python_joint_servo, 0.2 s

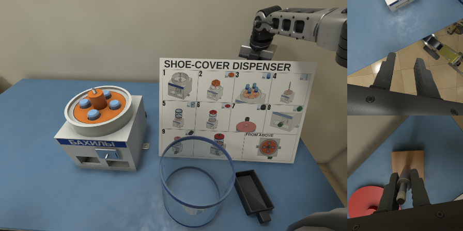R joints 102 48 -121 43 -79 70 48, 574 -532 128, 16 -21 -97, -80 -60 0, 17. L joints 132 61 -97 117 -57 98 -4, 340 217 332, 8 -15 -98, -89 -46 0, 30. Torso joints 301. Base. Head -20 44. Camera 117 -28 457, 67 -25 -70, -34 -94 0
right.servo_j([1.776, 0.831, -2.111, 0.757, -1.384, 1.229, 0.836])
right.gripper.move(0.017)
left.servo_j([2.309, 1.071, -1.688, 2.036, -0.994, 1.703, -0.063])
left.gripper.move(0.030)
torso.move(0.301)
base.move(0.000, 0.000, 0.000)
head.move(-0.350, 0.769)

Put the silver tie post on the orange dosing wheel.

right.servo_j([1.848, 0.854, -2.104, 0.819, -1.405, 1.273, 0.770])
right.gripper.move(0.000)
